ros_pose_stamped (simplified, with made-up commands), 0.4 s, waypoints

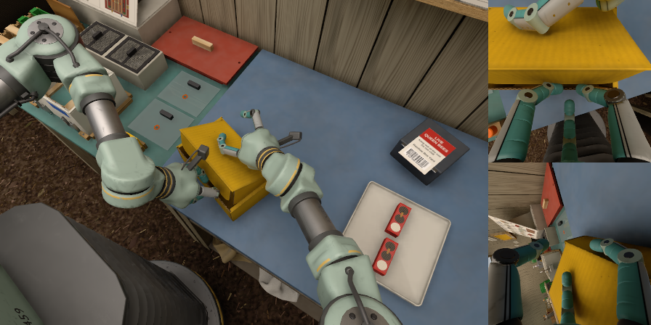R 599 7 903, 31 82 -48, -65 -19 -74, 71, tips 0 -44 147, 38 22 147, -40 17 147. L 441 -20 881, 46 -9 -88, 27 -93 23, 24, tips 0 20 146, 18 -10 147, -17 -10 146. Base. Camera 313 -292 1524, 32 34 -88, 65 -76 -5
right_pose: {position: {x: 0.5991, y: 0.0071, z: 0.9033}, orientation: {x: -0.769, y: 0.388, z: 0.052, w: 0.505}}
right_gripper: {position: 0.0715}
right_thumb: {thumb_x: 0.0000, thumb_y: -0.0443, thumb_z: 0.1466}
right_index: {index_x: 0.0378, index_y: 0.0223, index_z: 0.1467}
right_middle: {middle_x: -0.0397, middle_y: 0.0168, middle_z: 0.1469}
left_pose: {position: {x: 0.4406, y: -0.0202, z: 0.8811}, orientation: {x: 0.957, y: 0.161, z: 0.228, w: 0.083}}
left_gripper: {position: 0.0241}
left_thumb: {thumb_x: 0.0000, thumb_y: 0.0200, thumb_z: 0.1461}
left_index: {index_x: 0.0176, index_y: -0.0102, index_z: 0.1471}
left_middle: {middle_x: -0.0170, middle_y: -0.0101, middle_z: 0.1463}
base: {forward: 0.0000, left: 0.0000, turn_left: 0.000}

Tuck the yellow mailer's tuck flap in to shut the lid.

right_pose: {position: {x: 0.5926, y: 0.0074, z: 0.8954}, orientation: {x: -0.778, y: 0.360, z: 0.021, w: 0.514}}
right_gripper: {position: 0.0759}
right_thumb: {thumb_x: 0.0000, thumb_y: -0.0445, thumb_z: 0.1462}
right_index: {index_x: 0.0380, index_y: 0.0230, index_z: 0.1467}
right_middle: {middle_x: -0.0390, middle_y: 0.0331, middle_z: 0.1463}
left_pose: {position: {x: 0.4396, y: -0.0197, z: 0.8831}, orientation: {x: 0.953, y: 0.160, z: 0.243, w: 0.089}}
left_gripper: {position: 0.0263}
left_thumb: {thumb_x: 0.0000, thumb_y: 0.0200, thumb_z: 0.1471}
left_index: {index_x: 0.0218, index_y: -0.0082, index_z: 0.1471}
left_middle: {middle_x: -0.0169, middle_y: -0.0099, middle_z: 0.1472}
